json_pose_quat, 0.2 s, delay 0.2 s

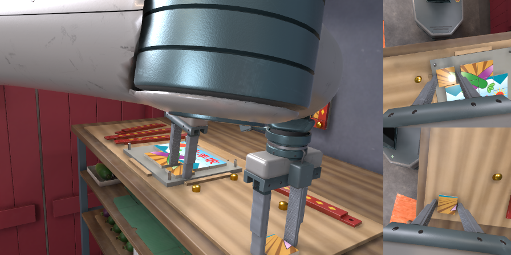R 564 -401 24, 0 1 -100, 100 7 0, 68. L 552 -44 40, -1 15 -99, -7 99 15, 62. Base. Camera 190 -777 350, 46 86 -24, 89 -46 4
{"right": {"position": [0.564, -0.401, 0.024], "rotation": [0.001, -0.683, -0.730, -0.003], "gripper": 0.068}, "left": {"position": [0.552, -0.044, 0.040], "rotation": [0.003, 0.037, -0.997, -0.073], "gripper": 0.062}, "base": [0.000, 0.000, 0.000]}

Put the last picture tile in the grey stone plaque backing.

{"right": {"position": [0.564, -0.400, 0.024], "rotation": [0.002, -0.684, -0.730, -0.002], "gripper": 0.050}, "left": {"position": [0.551, -0.027, 0.041], "rotation": [0.003, 0.038, -0.996, -0.083]}}
